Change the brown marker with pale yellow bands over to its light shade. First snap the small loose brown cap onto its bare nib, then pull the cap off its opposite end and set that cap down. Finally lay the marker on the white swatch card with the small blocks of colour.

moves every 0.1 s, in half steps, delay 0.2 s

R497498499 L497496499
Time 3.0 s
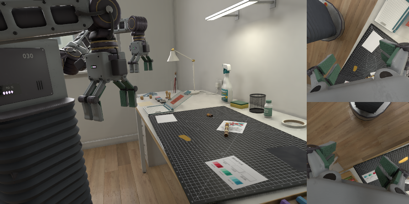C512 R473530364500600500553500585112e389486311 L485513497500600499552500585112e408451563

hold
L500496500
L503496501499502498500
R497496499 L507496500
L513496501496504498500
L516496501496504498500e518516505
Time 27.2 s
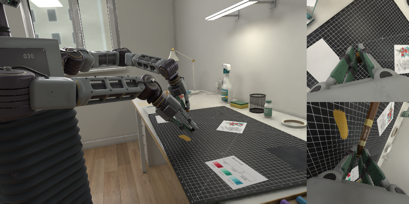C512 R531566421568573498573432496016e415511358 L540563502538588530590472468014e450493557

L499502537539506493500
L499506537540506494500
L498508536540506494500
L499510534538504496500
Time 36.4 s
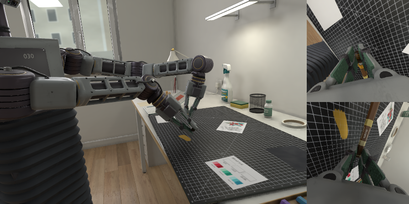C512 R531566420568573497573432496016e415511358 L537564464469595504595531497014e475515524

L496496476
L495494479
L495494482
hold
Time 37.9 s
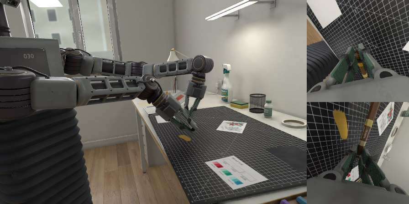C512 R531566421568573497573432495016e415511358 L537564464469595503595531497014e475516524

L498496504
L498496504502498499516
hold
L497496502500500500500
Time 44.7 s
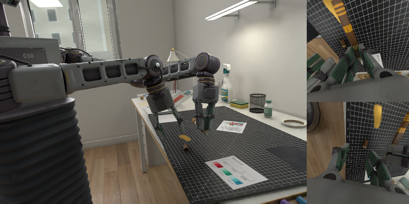C512 R508559405527596499596473498058e411504342 L544562411487594468597519516015e481521498

R398450483 L526500393499480484500
R409460485499498503503 L525506395500478483500e501486407
R430470487499498503500 L525516395500478483500e497484397
R457480493 L523528409500480486500e489492406
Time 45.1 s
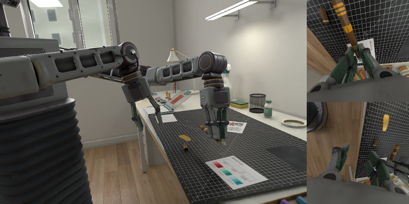C512 R489549402527596500596473501058e404502328 L550562389500595468595510530015e483519479

L517546433498484487500e486504427
R494496502498500501500 L511548459498488489500
L504536485
L498522497
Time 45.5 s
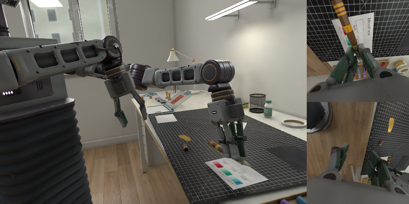C512 R481546401526597500597474501061e402501325 L555570372513594469591501542015e480519465

L497508502
hold
L497498502
hold
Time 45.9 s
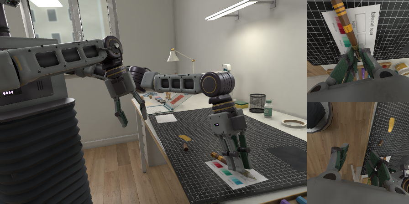C512 R481546401526597499597474501061e402501325 L555575371515594469590500543015e480520464

hold
L497496499
hold
hold
L496502501
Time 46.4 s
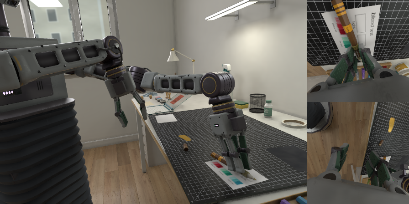C512 R481546401526597499597474501061e402501325 L555575370515594469590500543015e480520464

L496508501
L496508501
L498502501500500500514
hold
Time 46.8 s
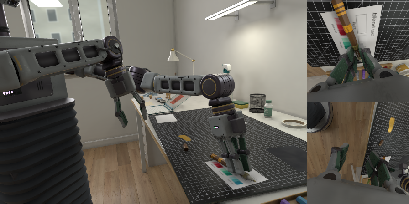C512 R481546401526597499597474501061e402501325 L555577371515594469590500543015e479521464

hold
hold
hold
hold
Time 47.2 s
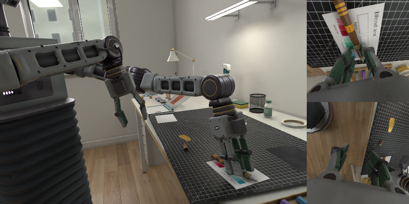C512 R481546401526597499597474501061e402501325 L556577371515594469590500543029e479521464

L496488501500500500508
L496474501500500500533
L495448506
L491426511500500500531
L490412517
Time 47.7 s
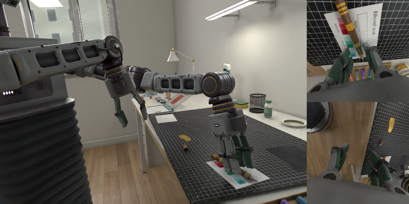C512 R481546401526597499597474501061e402501325 L555572371515594469590500543057e480520465

L490412517
L490428514
L491454508
L495478503
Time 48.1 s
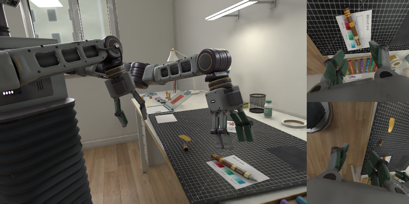C512 R481546401526597499597474501061e402501325 L554555375515594469590500543070e483515471

hold
hold
hold
hold
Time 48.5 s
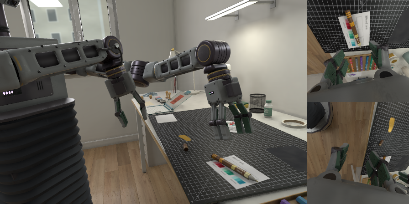C512 R481546401526597499597474501061e402501325 L554553375514594469590501543070e483515471

hold
hold
hold
hold
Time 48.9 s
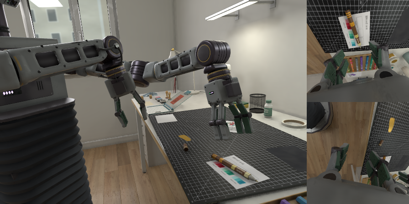C512 R481546401526597499597474501061e402501325 L553553375514594469590501543070e483515471

hold
hold
hold
hold
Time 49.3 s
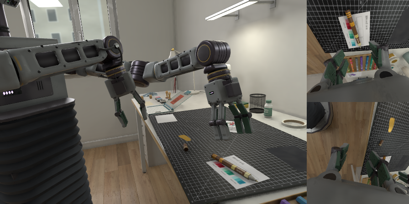C512 R481546401526597499597474501061e402501325 L553553375514594469590501543070e483515471

done
